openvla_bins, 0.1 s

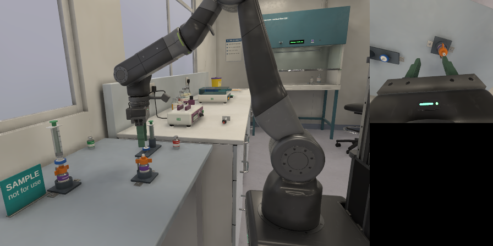R -143 59 789, 4 97 23, 5 23 -97, 56. Camera 355, -4 -97 -23

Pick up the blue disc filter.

124 126 151 127 106 123 131
